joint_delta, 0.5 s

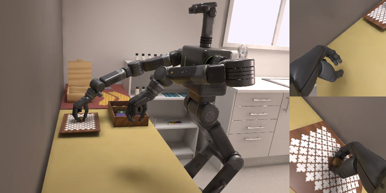R joints 72 19 -89 48 65 -39 25, 671 -137 41, 0 0 -100, 97 26 0, 15, tips 15 30 124, 24 61 125, 6 58 126, -10 41 59, -21 40 54. L joints 111 69 -120 125 55 -59 68, 436 281 202, 0 0 -100, -100 1 0, 18, tips 15 -30 124, 24 -63 125, 7 -64 125, -10 -40 66, -21 -39 60. Torso joints 347. Base. Camera 672 1211 587, -26 -92 -28, -96 25 7

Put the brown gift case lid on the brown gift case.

R585594498687490401582485t500509498i499497499m499495497r499501498l500501498 L500500500501499499501499t500500500i500500500m500500500r500500500l501500499 B500500500
